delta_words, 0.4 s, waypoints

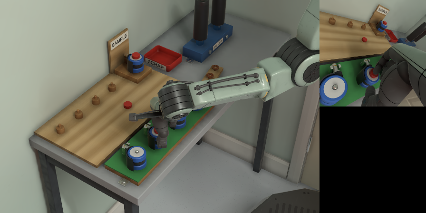R -1 998 1063, -2 100 2, -9 -2 100, 20, tips 22 28 129, 23 82 131, 8 53 90, -13 49 80. Base. Camera 1071, 0 64 77, 100 0 0

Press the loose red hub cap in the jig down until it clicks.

R left 25 up 12 away 54 tipnear 1 tipright 1 open 4i498507504m500500500r500500500 B500500500
